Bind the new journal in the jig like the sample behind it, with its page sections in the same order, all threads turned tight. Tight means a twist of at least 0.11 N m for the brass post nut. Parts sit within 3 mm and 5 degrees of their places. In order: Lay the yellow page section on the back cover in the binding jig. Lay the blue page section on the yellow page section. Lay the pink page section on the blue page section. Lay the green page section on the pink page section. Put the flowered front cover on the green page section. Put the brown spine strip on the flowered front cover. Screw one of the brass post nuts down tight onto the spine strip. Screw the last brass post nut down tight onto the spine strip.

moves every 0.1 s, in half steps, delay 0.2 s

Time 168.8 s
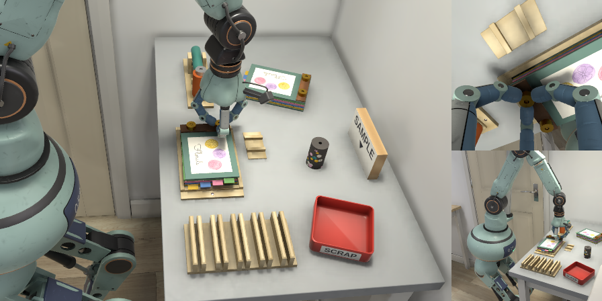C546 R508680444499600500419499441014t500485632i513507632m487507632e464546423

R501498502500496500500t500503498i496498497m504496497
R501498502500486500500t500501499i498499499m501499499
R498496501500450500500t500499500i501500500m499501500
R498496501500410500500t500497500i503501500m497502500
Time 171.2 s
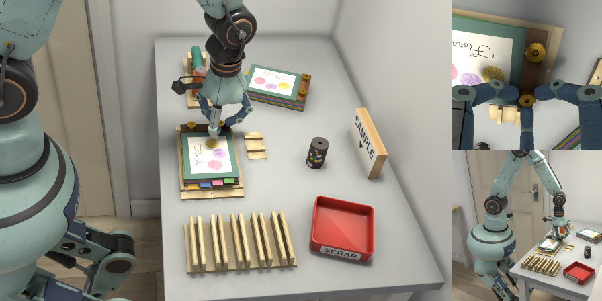C546 R508680443499600500525500597024t500480632i517510632m483510632e463546423

R500500500500388500500
R501500502500390500500
R501500502502392499500
R500502500503392501500
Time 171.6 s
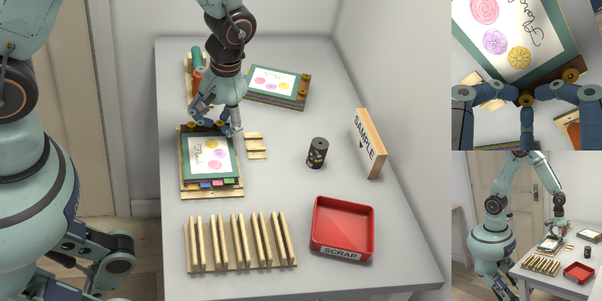C546 R508680444500600500435500576024t500480632i517510632m483510632e463546423

R499502498500392500500
R500502500500398500500
R500502500500438500500
R500500500500478500500
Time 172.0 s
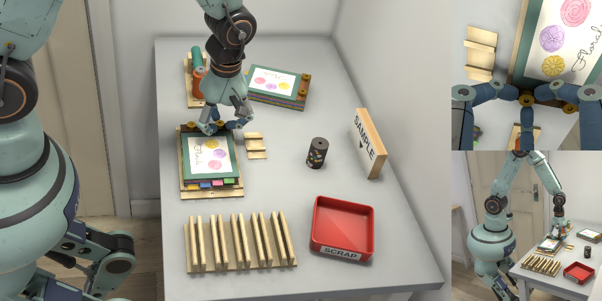C546 R508680444500600500400500503024t500480632i517510632m483510632e464546423

hold
hold
R500502500500504500500t500505500i496498500m504497500
R500502500500508500500
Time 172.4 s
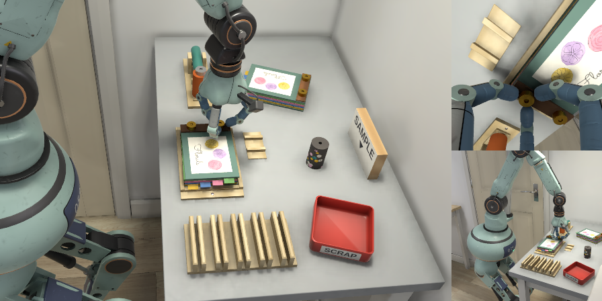C546 R508680444500600500403500476024t500480632i517510632m483510632e464546423

R500502500500512500500i496498500
R500500500500520500500t500499500i496498500m504498500
R500500500500554500500t500500499i499500499m501499499
R500500500500590500500t500503498i496498497m504498497
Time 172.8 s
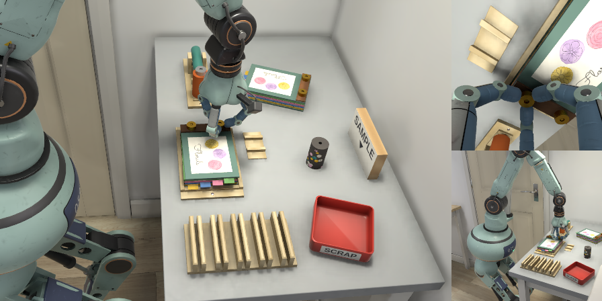C546 R508680444500600500402500481016t500484632i514508632m486508633e464546423

R500500500500604500500t500505497i494497495m506496495
R500500500498610501500i493497496
R499500498498610501500
R499500498497606499500t500504498
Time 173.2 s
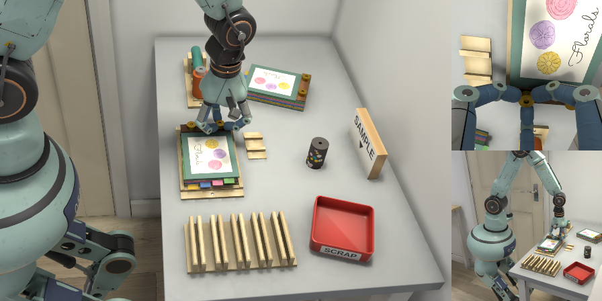C546 R508680444500600500407500538015t500484632i514507632m487508632e464546423

R499498498499608498500m506496496
R500498500500610500500
R500500500500610500500
R500500500498610501500
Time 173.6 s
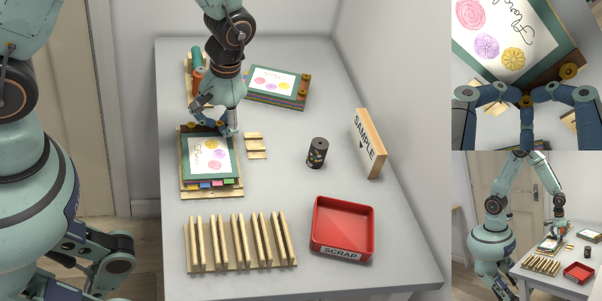C546 R508680443500600500465500594014t500484632i513507632m487508632e464546423

R499498498498610501500
R499500498500608500500
R499500498500608500500
R497498499498610501500
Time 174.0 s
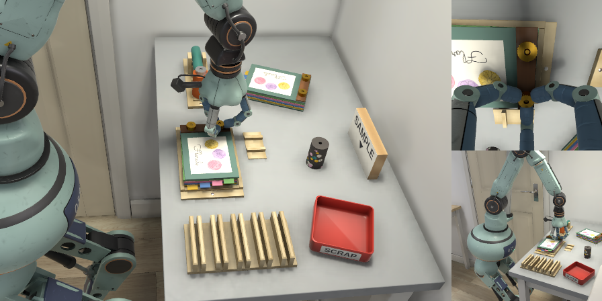C546 R508681443499600500537500593014t500484632i513507632m487508632e464546423

R498498501498608501500m505495496
R498500501499610498500
R497500499499610498500
R497500499498610501500
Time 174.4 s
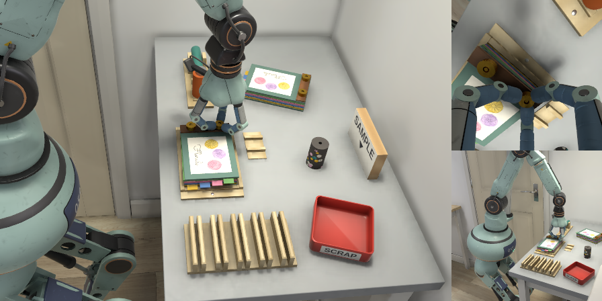C546 R508680443499600500596501526014t500485632i513507632m487508632e464546423

R498500501498610501500
R498500501500610500500
R498498501499610498500
R498498501497608499500
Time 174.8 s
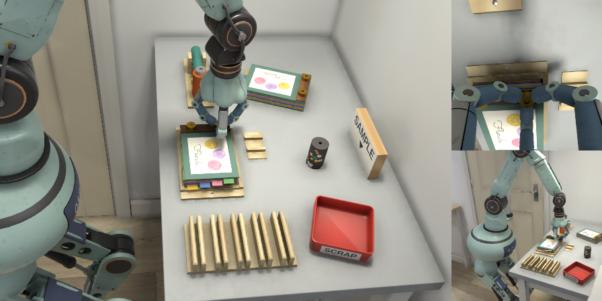C546 R508681443499600500589500455014t500485631i513507632m487508632e464546423

R498500501498608501500
R498500501500610500500
R498498501499608498500
R498498501499608498500
